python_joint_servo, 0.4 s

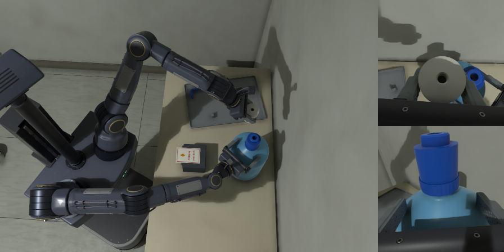R joints -30 95 20 33 67 24 66, 601 402 235, 27 94 -20, 96 -28 0, 110. L joints 62 21 55 87 -58 42 -149, 560 484 390, 60 26 -76, 39 -92 -1, 54. Torso joints 587. Base. Camera 667 -158 1565, -23 36 -90, 86 51 -2
right.servo_j([-0.521, 1.651, 0.352, 0.573, 1.175, 0.422, 1.143])
right.gripper.move(0.110)
left.servo_j([1.087, 0.375, 0.967, 1.516, -1.020, 0.736, -2.606])
left.gripper.move(0.054)
torso.move(0.587)
base.move(0.000, 0.000, 0.000)

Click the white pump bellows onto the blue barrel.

right.servo_j([-0.527, 1.659, 0.331, 0.571, 1.163, 0.424, 1.171])
left.servo_j([0.874, 0.489, 0.937, 1.445, -1.166, 0.822, -2.488])
left.gripper.move(0.044)
